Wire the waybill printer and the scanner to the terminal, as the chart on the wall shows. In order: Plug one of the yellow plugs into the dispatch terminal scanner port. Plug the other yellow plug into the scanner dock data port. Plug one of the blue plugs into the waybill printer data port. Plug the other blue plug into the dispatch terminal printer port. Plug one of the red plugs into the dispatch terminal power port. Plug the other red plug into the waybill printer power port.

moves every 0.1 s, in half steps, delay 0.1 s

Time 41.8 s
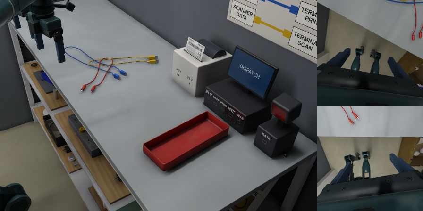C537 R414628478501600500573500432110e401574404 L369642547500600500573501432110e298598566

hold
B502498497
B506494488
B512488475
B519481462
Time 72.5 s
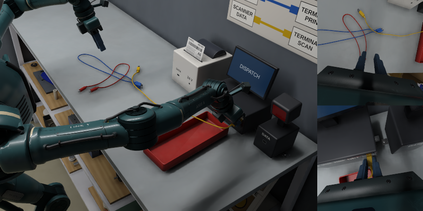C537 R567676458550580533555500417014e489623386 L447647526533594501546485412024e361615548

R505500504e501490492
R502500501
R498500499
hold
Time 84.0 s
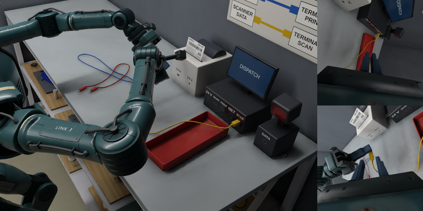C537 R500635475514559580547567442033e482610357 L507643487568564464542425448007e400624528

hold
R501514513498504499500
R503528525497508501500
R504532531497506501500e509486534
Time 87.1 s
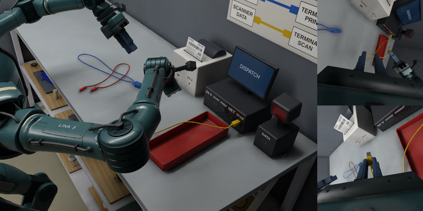C537 R513648471523566571549555433014e483611358 L475638507561575475550439439024e375618547

R579542429479502484500 L409516565518500516500
R578542431479502484500e494508487 L409514565516500515500
R579544429479502484500e495504490 L406514565516500515500
R578540431479502484500 L407514564516500515500
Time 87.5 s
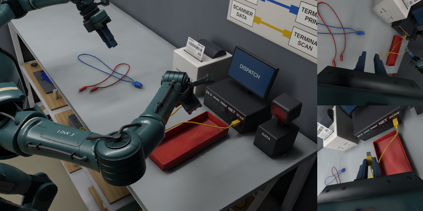C537 R529658456531574560553539425014e482614354 L456641521552584485556453432024e360617553

R578540431479502484500 L409514565516500515500e425494509
R578542431479502484500 L409514565516500515500
R580542428479502484500 L406514565518500516500
R578540431479502484500 L410514563516502515500
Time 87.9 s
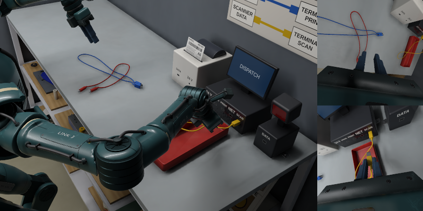C537 R546666441540578548556521420014e481616353 L437643534543590495560467427024e344617555

R580540435481502485500 L415512559516500515500
R580536454483502486500e513500528 L426510552513500513500
R576526482488502490500 L446506539510500511500
R563516509 L468504524506500506500
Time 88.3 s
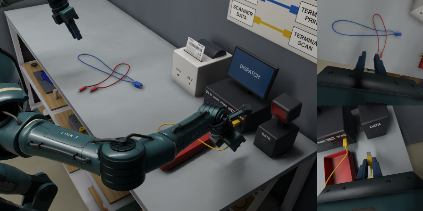C537 R562675428549579537556504417014e483618356 L419646546534594505562481424024e330618554

R546512520
R530506519 L497500501502500501500
hold
L500500500
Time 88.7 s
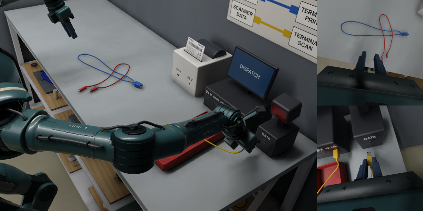C537 R573678431551579535556500417014e487619366 L415646549532594508563485424024e327618554

hold
R500500500
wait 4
R502500501
R507500500
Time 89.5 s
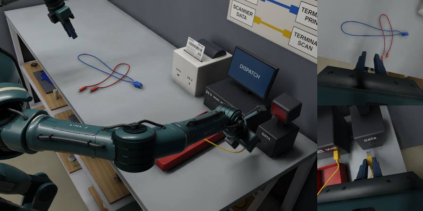C537 R573677431551579535556500417014e487619366 L415646549532595508563485424024e327618554

R510498499
R511498498
R511498498
R513500499498500499500
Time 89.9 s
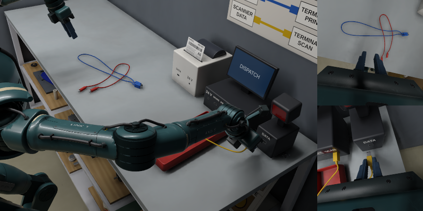C537 R575677431551579535556501417014e488619368 L415646549532595508563485424024e327618554

R512500500
R512500500
R510500499
R512498500
